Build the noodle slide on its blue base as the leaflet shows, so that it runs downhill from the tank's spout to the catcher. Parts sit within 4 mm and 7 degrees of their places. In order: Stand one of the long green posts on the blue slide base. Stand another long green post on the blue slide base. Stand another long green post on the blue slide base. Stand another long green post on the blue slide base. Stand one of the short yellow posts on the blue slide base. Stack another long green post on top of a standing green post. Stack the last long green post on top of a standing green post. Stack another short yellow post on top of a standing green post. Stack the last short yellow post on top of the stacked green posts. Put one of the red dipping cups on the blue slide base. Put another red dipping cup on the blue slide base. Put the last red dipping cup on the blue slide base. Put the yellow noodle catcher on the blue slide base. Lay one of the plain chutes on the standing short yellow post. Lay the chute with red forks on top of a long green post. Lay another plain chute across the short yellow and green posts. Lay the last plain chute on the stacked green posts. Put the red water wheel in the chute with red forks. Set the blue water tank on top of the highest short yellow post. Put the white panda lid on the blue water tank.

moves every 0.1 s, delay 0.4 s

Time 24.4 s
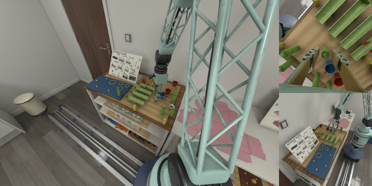C543 R537642396500600499487501599050e541457335 E480543

R500500500500500500471
hold
hold
hold
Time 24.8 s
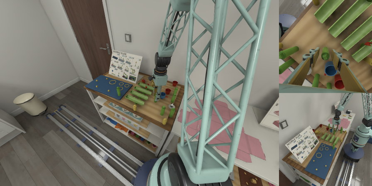C543 R537646396500600500487501599050e541459338 E480543

hold
hold
R500499500
R500494500500499500494
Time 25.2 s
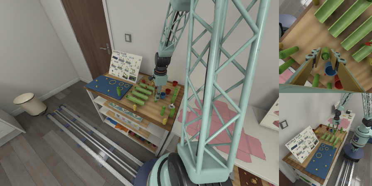C543 R537646396500600499487501599030e541459338 E480543

R499488501
R497479504500499500500
R492474508500498500500
R482471514500496500500
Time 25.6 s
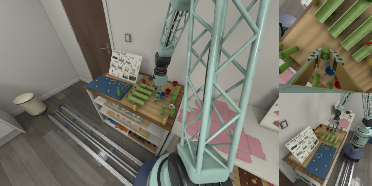C543 R537645396500600499486501599027e541459338 E480543

R471473522500495500500
R462480527500495500500
R458487530500495501500
R455493531500495502500
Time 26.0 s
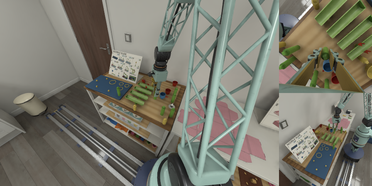C543 R535636398500600500484500599027e540455332 E480543

R454496530500495502500
R453497528501495502500
R452496526501495502500
R451496524501495502500
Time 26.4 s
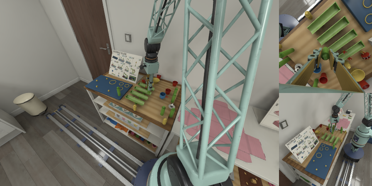C543 R519628410502600499476501597027e533455331 E480543

R449497521501495502500
R448497517501495502500
R447496513501495502500
R446496508501495502500
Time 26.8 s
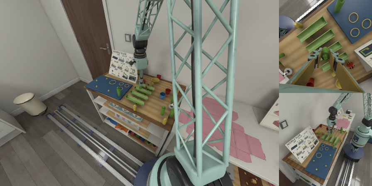C543 R499626421501600499470502595027e524460338 E480543

R445496504501494501500
R445496500501494501500
R446496497501495502500
R447496494500495502500
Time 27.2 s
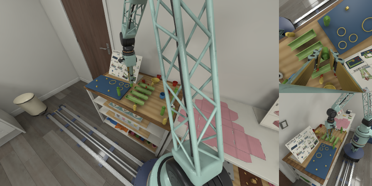C543 R480624427501600499464502593027e513465343 E480543

R446497493500495502500
R446499492500495502500
R447502491500495502500
R453508491500496502500
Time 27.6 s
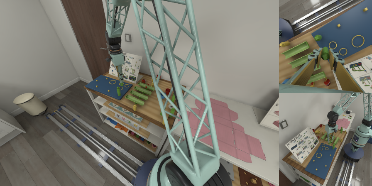C543 R458622428502600500456501590027e501469343 E480543

R459514493500496502500
R471519495500497502500
R482521496500497502500
R492518497
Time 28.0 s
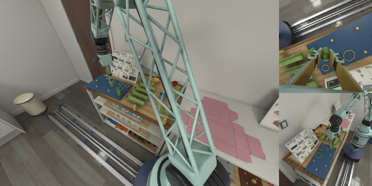C543 R435621424501600500450501586027e489473342 E480543

R497513498500499501500
R500507499
hold
R500500500
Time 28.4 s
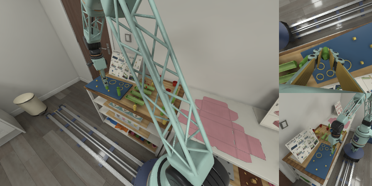C543 R422628422501600500446501584027e481478344 E480543

hold
R500500501
R501500507
R502502512
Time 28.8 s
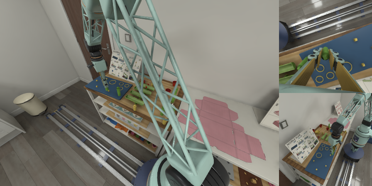C543 R421632421500600500445500583027e480479345 E480543

R502506513
R502509510500500499500
R501509506
R500508502
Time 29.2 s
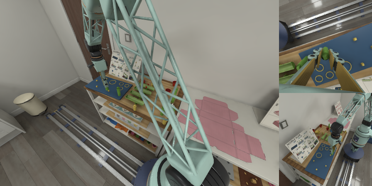C543 R421632423500600500445500583027e480480345 E480543

R500506499
R500507499
R500507500
R500508501
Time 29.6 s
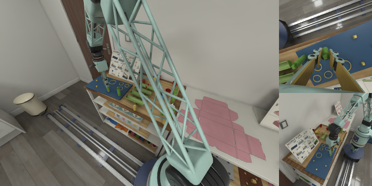C543 R422635426501600499445501583027e479483349 E480543

R500508500
R500508500
R500505500
hold
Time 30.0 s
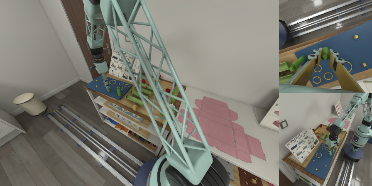C543 R422638426501600500445501583027e478484350 E480543

hold
R500500500500500500517
hold
hold
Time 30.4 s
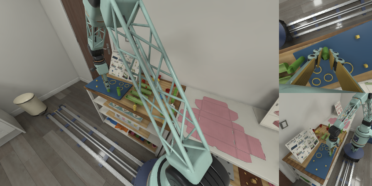C543 R422641426501600500445501583027e477485351 E480543

hold
hold
hold
R500499500
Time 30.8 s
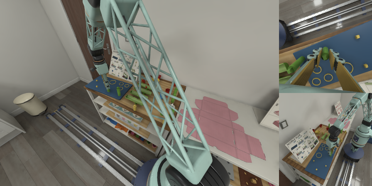C543 R422641426501600500445501583036e477485351 E480543

R500494500
R500486500
R500475500
R501467500
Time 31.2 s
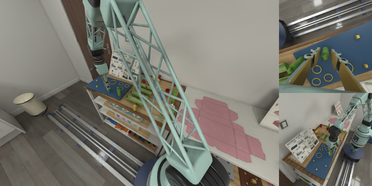C543 R422641426501600500445501583044e477485351 E480543

R507459498500501500500
R516458497500501500506
R532469494499501500500
R545485491499502500500
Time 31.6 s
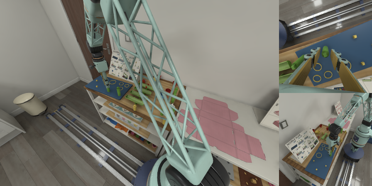C543 R422635426501600500445501583044e479483349 E480543

R553497490
R554500489500502499500
R554502489499502499500
R554502489499502499500
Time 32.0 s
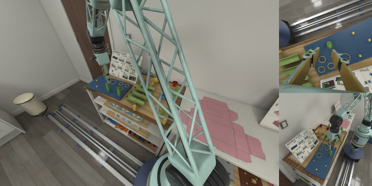C543 R431619425500600500446500584050e487474342 E480543

R555502490499502499500
R554502489499502498500
R554502489499502498500
R554502490499502498500
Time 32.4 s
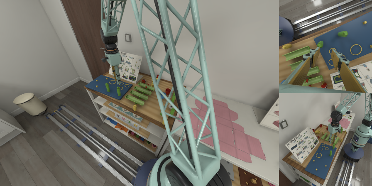C543 R451619421500600501448499586050e500465337 E480543

R554502489499502498500
R554502490500502498500
R554502489500502498500
R554502489499502498500
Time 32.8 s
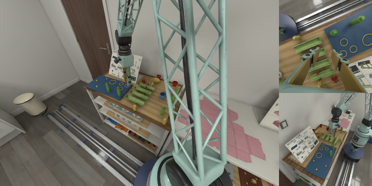C543 R477619416499600500451499587050e512460333 E480543

R554502489499502498500
R554502490499502498500
R554502490500502498500
R554502490500502498500
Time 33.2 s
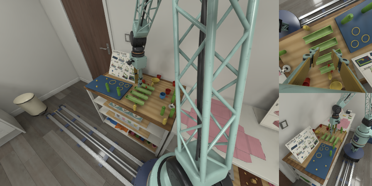C543 R500620411499600501454499589050e524455329 E480543

R555502490500502497500
R555502490499502497500
R554502489499502498500
R554502489499502498500
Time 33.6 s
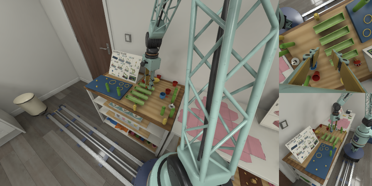C543 R522621407498600500456499590050e535452325 E480543

R554502490500502498500
R554502490500502497500
R551502490499502497500
R545502492499502497500
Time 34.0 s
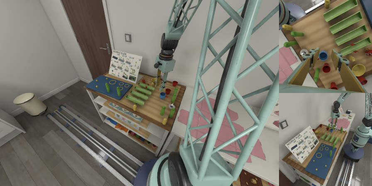C543 R545622402498600500459499591050e545451322 E480543

R538504494
R529507495500501498500
R518510497500501498500
R509510499
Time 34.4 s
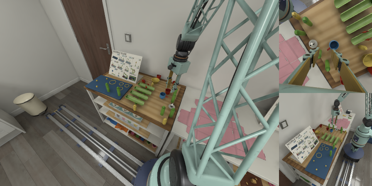C543 R567622398498600500461499592050e555450320 E480543

R503507500
hold
hold
hold
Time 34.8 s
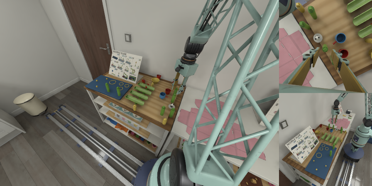C543 R578626396498600500463499593050e561451321 E480543

R498507500
R496516499
R496526499
R498531499500501499500
